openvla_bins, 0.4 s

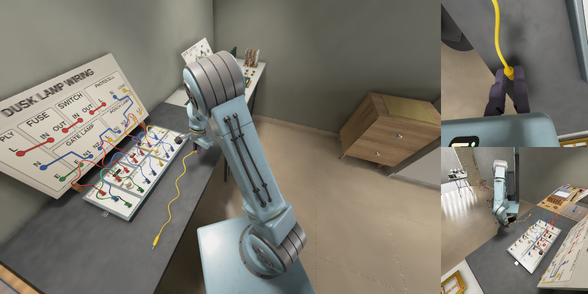R -115 12 734, -16 79 60, -80 -46 39, 12. Base. Camera 678, 0 -65 -76

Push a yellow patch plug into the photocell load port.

106 76 158 90 115 165 0 128 128 128
